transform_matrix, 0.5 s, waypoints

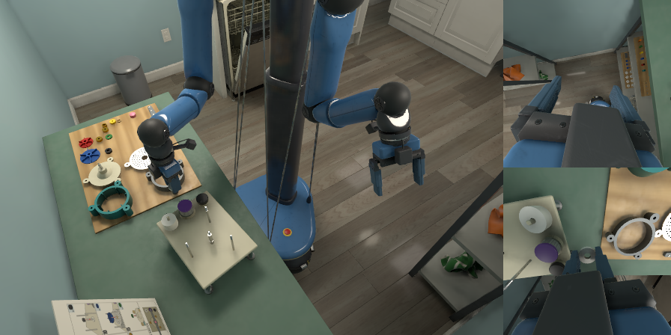R 479 -91 140, 0 -1 -100, -30 -95 1, 31. L 254 497 267, 24 40 -88, 66 -73 -15, 94. Base. Camera 838 447 930, -52 -35 -78, -52 86 -4
right matrix: 0.954 -0.299 0.002 0.479 -0.299 -0.954 -0.008 -0.091 0.004 0.007 -1.000 0.140; gripper: 0.031
left matrix: 0.707 0.663 0.244 0.254 0.550 -0.733 0.400 0.497 0.444 -0.148 -0.884 0.267; gripper: 0.094
base: 0.000 0.000 0.000

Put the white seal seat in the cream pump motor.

right matrix: 0.946 -0.325 0.008 0.555 -0.325 -0.946 0.001 0.094 0.007 -0.003 -1.000 0.168; gripper: 0.021
left matrix: 0.707 0.663 0.245 0.254 0.550 -0.734 0.399 0.497 0.444 -0.148 -0.884 0.267
